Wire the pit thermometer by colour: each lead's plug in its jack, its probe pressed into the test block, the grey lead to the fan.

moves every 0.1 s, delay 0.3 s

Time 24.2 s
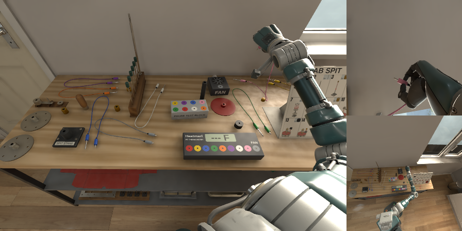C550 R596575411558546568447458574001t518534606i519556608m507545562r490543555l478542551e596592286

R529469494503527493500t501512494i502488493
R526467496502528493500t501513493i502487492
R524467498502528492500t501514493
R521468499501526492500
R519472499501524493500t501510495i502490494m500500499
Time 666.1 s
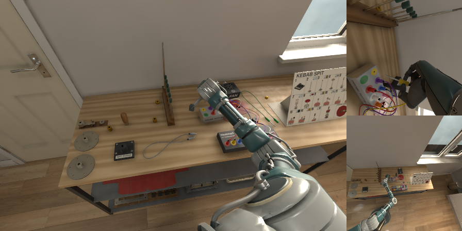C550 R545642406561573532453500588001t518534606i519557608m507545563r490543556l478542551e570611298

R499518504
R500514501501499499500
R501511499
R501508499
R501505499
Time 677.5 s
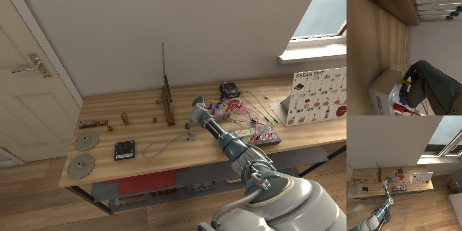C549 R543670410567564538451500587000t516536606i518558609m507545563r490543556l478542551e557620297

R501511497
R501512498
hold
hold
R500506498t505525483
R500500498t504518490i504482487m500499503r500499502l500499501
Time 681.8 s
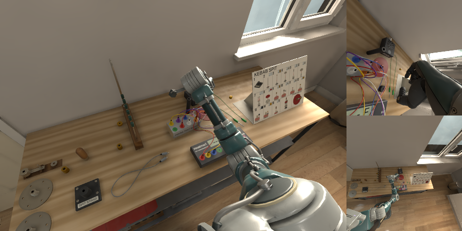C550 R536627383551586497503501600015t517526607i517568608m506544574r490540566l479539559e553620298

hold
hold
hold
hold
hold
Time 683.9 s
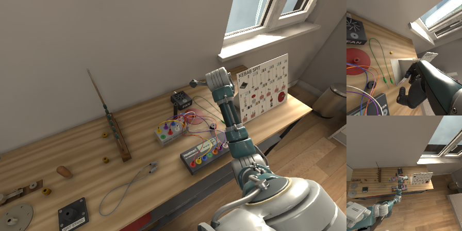C550 R557634383524596489541500591015t517526607i517568608m506544574r490540566l479539559e555623294

R514552505506514506500
R509551505506511505500
R505545505505508503500
R503538503504506502500
R502528502502503501500
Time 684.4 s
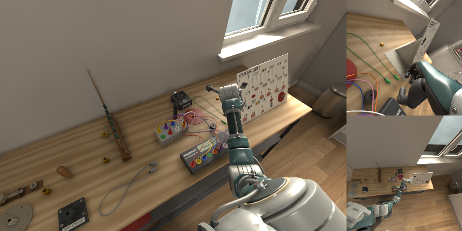C550 R570657386504600495569501573015t517526607i517568608m506544574r490540566l479539559e551628288

R501520500
R500511499
R499506498
hold
R500500499
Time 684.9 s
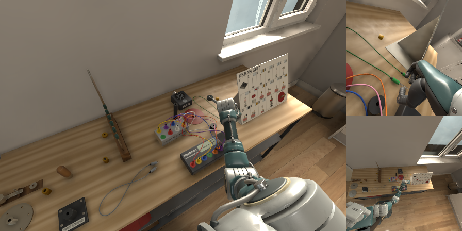C550 R571675388500600500575500566015t517526607i517568608m506544574r490540566l479539559e547629288

hold
hold
hold
R500500502
R500503506501501500500
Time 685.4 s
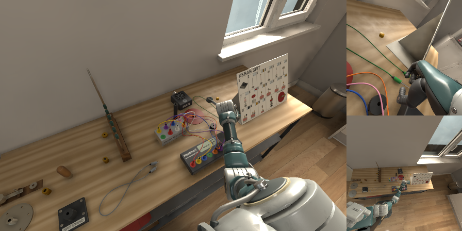C550 R571677388500600500575500566015t517526607i517568608m506544574r490540566l479539559e547629287

R500507509
R499511509
R499509506
R499507502
hold
hold
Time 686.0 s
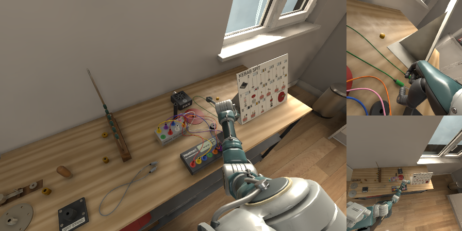C550 R572680391500600500575500566015t517526607i517568608m506544574r490540566l479539559e546627291

hold
R500500498
R500502498
R500504498
R500505499
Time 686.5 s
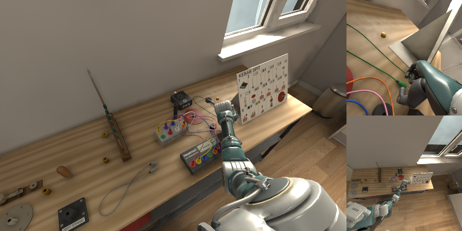C550 R571682392500600500575500566015t517526607i517568608m506544574r490540566l479539559e546627292

R499505499
R499504499
R499505498500499500500
R500505498
R500505498
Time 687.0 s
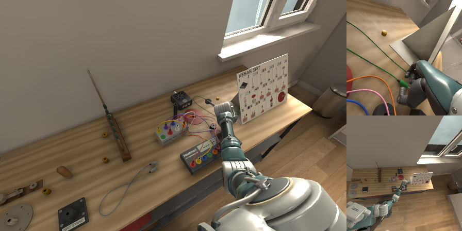C550 R571685392500600500575500566015t517526607i517568608m506544574r490540566l479539559e546627292

R500505499
R500505499
R500499498
hold
Ri500500501
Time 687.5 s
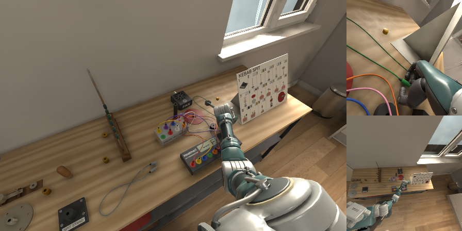C550 R571687392500600501575499567015t517525606i517568607m506544574r490540566l479539559e546627293

hold
R499499498
hold
hold
hold
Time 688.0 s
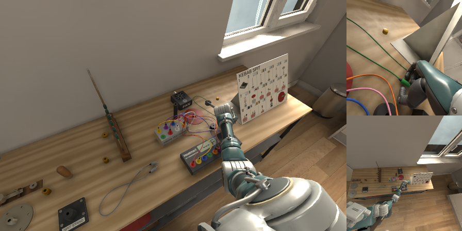C550 R572687392500600500575500566015t517526607i517568608m506544574r490540566l479539559e546627292

hold
R500500499
hold
Ri499500500
hold
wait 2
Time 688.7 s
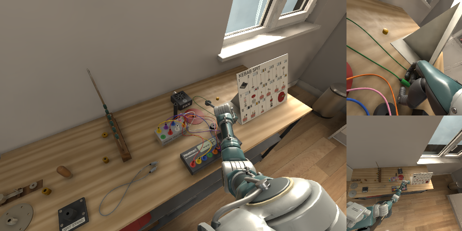C550 R572687392500600500575500566015t517526607i517568608m506544574r490540566l479539559e546627292

Rt500503500i500497500
Rt500505500i500495500
hold
Ri500495500
Ri500495500
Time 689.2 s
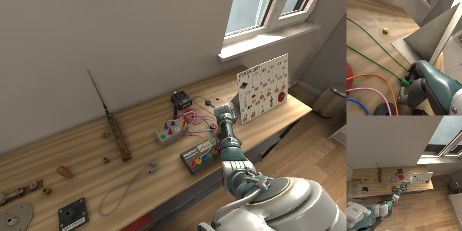C550 R572687392500600500575500567013t517527607i517567608m506544574r490540566l479539559e546627292

Rt500501500
R499500499t500502500i500495500
Rt500503500i500495500
Rt500504500
Rt500501500i500499500
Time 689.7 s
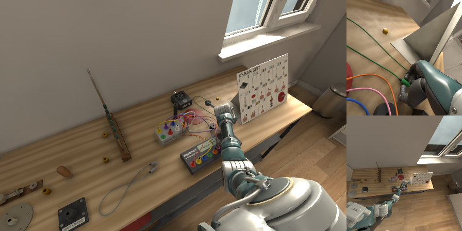C550 R572687392500600500575500566006t517531606i518561608m506544574r490540566l479539559e546627292

Rt501505497i501495497m500500499r500500498l500500499
Rt501510494i502490494m500500497r500500497l500500497
Rt502514492i503486492
R499499498m500500497r500500497
Rt502514493i503486493m500500497r500500497l501501498
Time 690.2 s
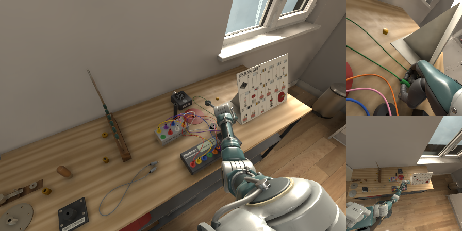C550 R571687392500600500575500566002t518534606i518558607m506544574r490540565l479539559e546627292

Rm500500497l501501498
Rm500500497r500500497l501501498
Ri503486492m500500497r500500497l500500498
R500499499
R500497499m500500497r500501497l500500498
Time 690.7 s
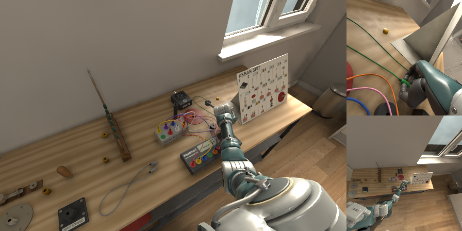C550 R571687392500600500575500566000t518535606i519557607m506544569r490540561l479540555e546627292

R500494499
R500490499m500500497l500501498
R500484499500501499500
R500478499499501498500m500501498r499501499
R499472499499501497500
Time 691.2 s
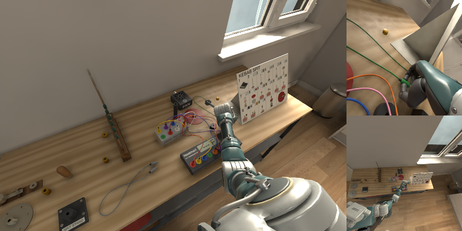C550 R571686392500600500575500566000t518535606i519557607m506544565r491541557l479540552e546627292

R499466500499501497500
R499460500499500496500
R500454500499500495500i503486491r500502499
R500449500499499494500
R500443501499498493500
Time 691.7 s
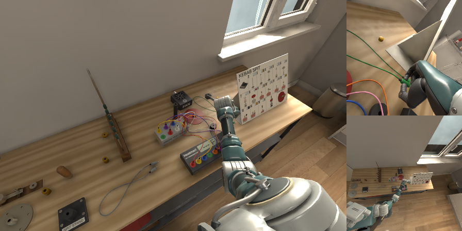C550 R571673392504600499576498565001t518535606i519557607m506545562r490542556l478541551e546627292

R500445501500498493500
R500454500500498494500
R501463499499498495500
R500465499499498495500
R500464499500498495500
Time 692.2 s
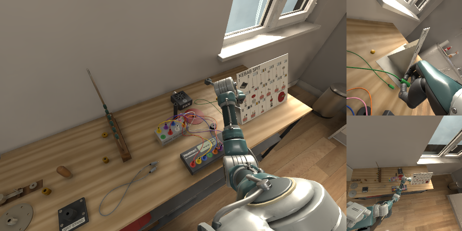C550 R572648393515599498574490567001t518535606i519557607m506545562r490543556l478541551e547624296

R501463498501498494500
R502463498501497494500e510490509
R502464499500496494500
R503463499500496494500
R503463498501496494500
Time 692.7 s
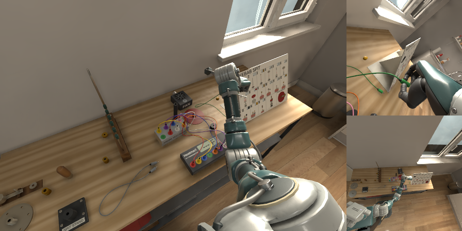C550 R573630393524597499570484570001t518535606i519557607m506545562r490543556l478541551e550621300

R503463497502496494500
R503463497502495495500
R504464497501494494500
R505464498502494494500
R505464497502494494500
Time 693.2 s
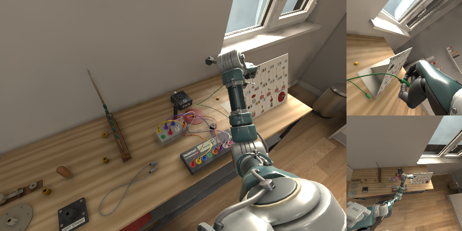C550 R575612393534594502562476574001t518535606i519557607m506545562r490543556l478541551e554616303

R504464497503494494500
R505464497503493494500e515488504
R505464497504492494500
R506464497504492495500
R506465497504492495500
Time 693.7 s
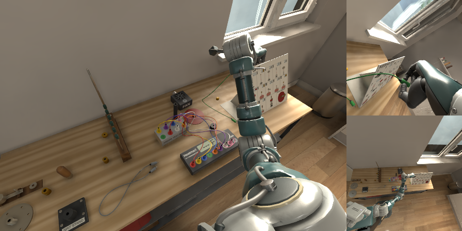C550 R578592392544589510550466580001t518535606i519557607m506545562r490543556l478541551e561610306

R506465498504492495500
R506466497505491495500
R506465497505490495500
R506465497505490495500
R506465497506490495500
